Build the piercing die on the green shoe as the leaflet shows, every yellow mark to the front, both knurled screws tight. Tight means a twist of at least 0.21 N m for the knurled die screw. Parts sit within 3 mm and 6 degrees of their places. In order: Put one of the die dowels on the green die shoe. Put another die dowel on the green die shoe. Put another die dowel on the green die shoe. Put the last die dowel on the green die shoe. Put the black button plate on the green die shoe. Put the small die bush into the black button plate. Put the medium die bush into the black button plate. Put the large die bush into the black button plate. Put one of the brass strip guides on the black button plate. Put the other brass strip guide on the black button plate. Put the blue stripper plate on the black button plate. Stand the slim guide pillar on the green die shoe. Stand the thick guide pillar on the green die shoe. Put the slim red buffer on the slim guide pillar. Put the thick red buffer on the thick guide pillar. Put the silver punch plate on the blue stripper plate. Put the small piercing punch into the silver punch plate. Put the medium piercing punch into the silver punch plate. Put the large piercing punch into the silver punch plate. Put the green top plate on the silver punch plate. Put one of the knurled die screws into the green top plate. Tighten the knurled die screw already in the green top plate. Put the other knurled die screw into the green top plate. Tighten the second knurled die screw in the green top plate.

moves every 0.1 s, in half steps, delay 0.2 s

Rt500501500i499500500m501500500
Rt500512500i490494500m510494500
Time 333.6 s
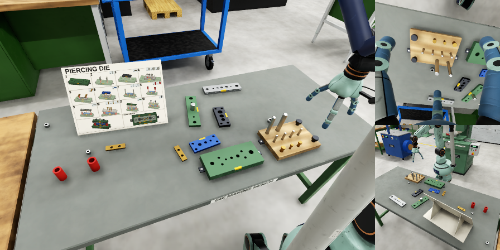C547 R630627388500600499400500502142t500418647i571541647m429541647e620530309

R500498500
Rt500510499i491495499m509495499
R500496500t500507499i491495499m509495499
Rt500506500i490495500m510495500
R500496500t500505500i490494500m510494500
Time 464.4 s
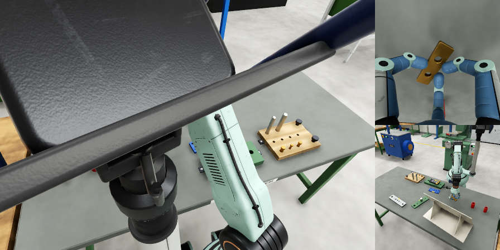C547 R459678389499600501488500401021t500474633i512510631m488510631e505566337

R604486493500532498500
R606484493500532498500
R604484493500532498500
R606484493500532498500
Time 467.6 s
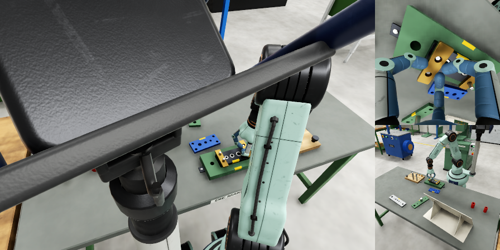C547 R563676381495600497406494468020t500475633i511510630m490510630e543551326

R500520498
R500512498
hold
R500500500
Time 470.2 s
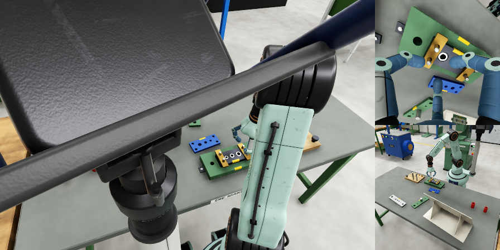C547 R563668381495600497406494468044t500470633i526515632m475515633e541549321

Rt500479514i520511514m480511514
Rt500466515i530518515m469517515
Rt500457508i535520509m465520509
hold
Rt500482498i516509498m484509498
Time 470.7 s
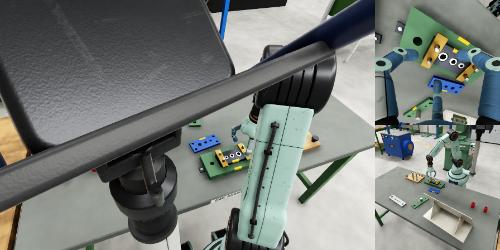C547 R563668381495600497406494468084t500450646i543525646m457525646e541549321

Rt500494498
hold
R500498500t500505500i496498500m504498500
R500486500500502500500t500515500i490494500m510495500
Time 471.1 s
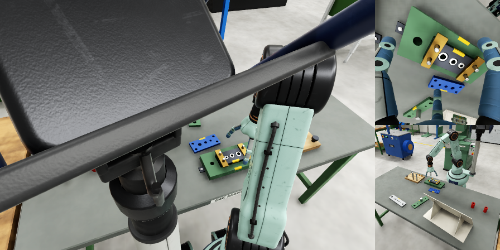C547 R563668381495600497406494468142t500418647i569540647m430540647e541549321

R496474503500504500500t500513500i490494500m510495500
R489470506500510500500t500509499i491495499m509495499
R482472511500518500500t500505499i491495499m509495499
R474486514500528498500t500504500i490495500m509494500
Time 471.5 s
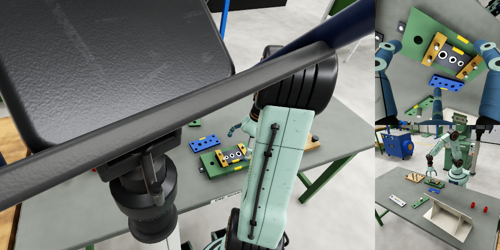C547 R562666381495600497405494469125t500431647i561535647m438536647e541548320

R468500517500534498500t500505500i496498500m504497500
R463508520498538498500t500507500i495497500m504497500
R459510523498542498500i500499500m501500500
R459510523500544500500t500500501i493496500m507496500
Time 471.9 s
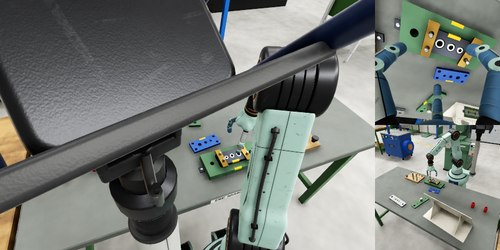C547 R558662383496600498401496485107t500436647i552530647m447530647e539548318

R457510523500546500500t500501500i498499500m503499500
R457510523500546498500t500503500
R457510523500544498500t500506500i495497500m505497500
R459510523500544500500t500502500i501501500m499500500
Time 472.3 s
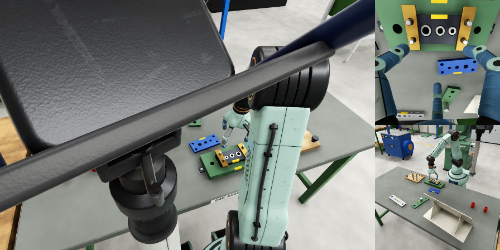C547 R548664389497600498402497521097t500440647i547527647m452527647e538549322

R459510523502546500500
R457510523502546500500i503502500
R457510523500544500500
R457510523500544500500
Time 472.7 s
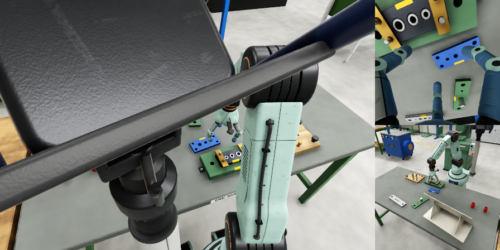C547 R539667394498600499415499553093t500444647i547527647m453527647e536551326

R459510523500544500500
R463512520502540500500
R466516518502536500500
R474528514500528500500
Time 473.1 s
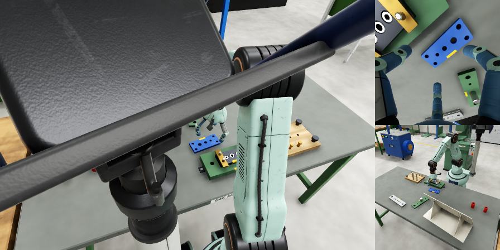C547 R530669399499600499438500578095t500444647i548528647m452528647e534553331

R482542511500520500500
R491542506
R496532501
R500516500
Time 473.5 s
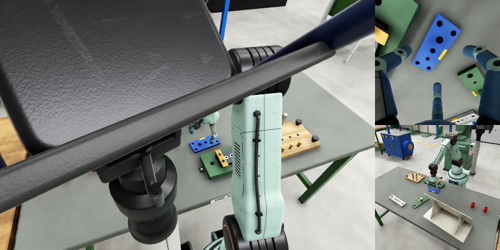C547 R524675403500600500456500590095t500444647i548528647m452528647e531557336

R500506500
hold
hold
R504518499500502500500
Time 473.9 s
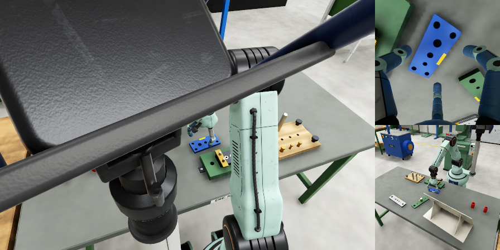C547 R523679403500600500457500590095t500444647i548528647m452528647e531559339

R506536499t500501500i500499500m501500500
R504542499t500507500i492495500m508495500
R502536500t500503500i497498500m503499500
R500520500t500509499i489494499m511494499
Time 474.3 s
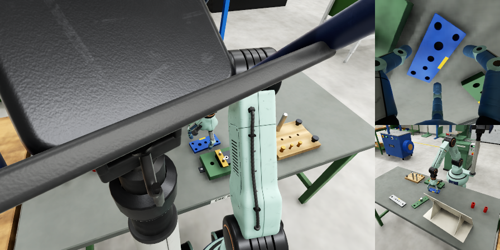C547 R524684403500600500458500591095t500445647i548528647m452528647e531560341

R500506500t500499500i502501500m498501500
hold
Rt500500501i501500500m504497500
Rt500500499i499500500m504497500
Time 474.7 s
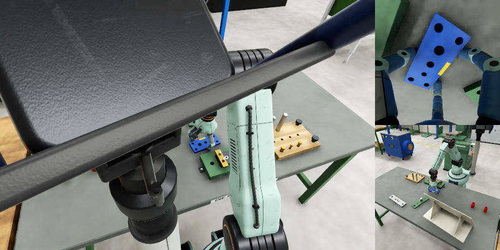C547 R524688403500600500458500591082t500450647i542524646m458524647e530562343

Rt500500499i499500500m504498500
Rt500499500i501501500m504497500
Rm504497500
Ri501500500m504497500
Rt500505500i494496500m506496499
Rt500518497i478487496m520488494
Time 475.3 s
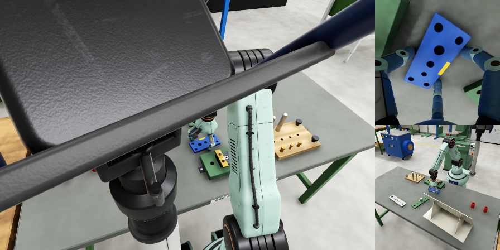C547 R524688403500600500458500591082t500449647i544525646m462523647e530562343

Rt500528493i465480488m532480486
Rt500531491i467480486m532478484
Rt500537488i475478487m526476485
Rt500536489i482480490m519479489
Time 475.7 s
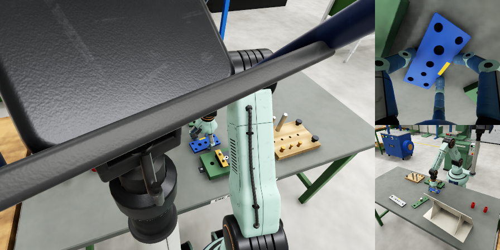C547 R524688403500600500458500591056t500453646i524521643m479521643e530562344

Ri488480493m514478491
Ri486481491m515479490
hold
hold
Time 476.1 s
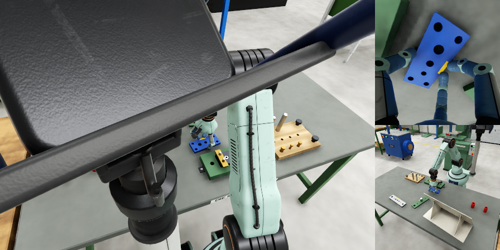C547 R524688403500600501458499591046t500453646i514520641m489520641e530562343

R500494500i490480491m511478489
R500484498
R500468500498502500500
R502456498500506500500
